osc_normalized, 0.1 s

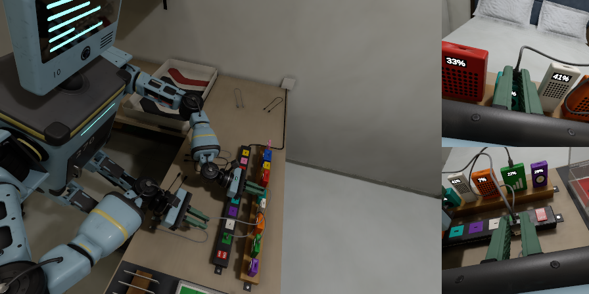R 583 -168 131, 90 0 -45, 0 -100 0, 14. L 751 21 92, 99 1 -15, 1 -100 0, 9. Base. Camera 639 -422 767, -10 67 -73, 97 24 9

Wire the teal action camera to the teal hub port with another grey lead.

[0.000, 0.000, 0.000, 0.000, 0.000, 0.000, 1.00, 0.000, 0.000, 0.000, 0.000, 0.000, 0.000, 1.00, 0.000, 0.000, 0.000]
